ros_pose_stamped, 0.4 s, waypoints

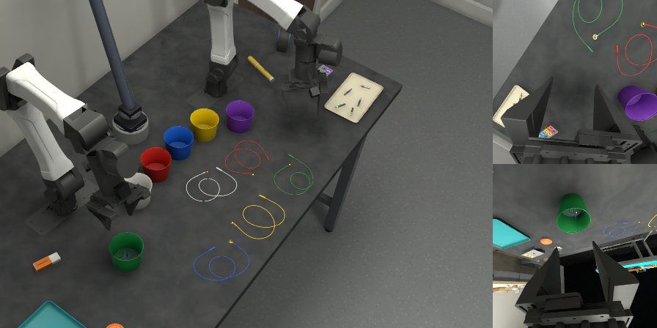R 267 -306 145, 49 -6 -87, 12 99 0, 60. L 365 308 116, 22 -11 -97, -79 -60 -11, 75. Camera 981 -938 1457, -35 56 -76, 78 62 10
right_pose: {position: {x: 0.2666, y: -0.3062, z: 0.1447}, orientation: {x: 0.056, y: 0.966, z: -0.017, w: 0.252}}
right_gripper: {position: 0.0600}
left_pose: {position: {x: 0.3647, y: 0.3076, z: 0.1155}, orientation: {x: -0.887, y: 0.446, z: -0.123, w: 0.000}}
left_gripper: {position: 0.0750}

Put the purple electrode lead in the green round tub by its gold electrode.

right_pose: {position: {x: 0.2616, y: -0.3056, z: 0.1576}, orientation: {x: 0.055, y: 0.965, z: -0.017, w: 0.254}}
right_gripper: {position: 0.0594}
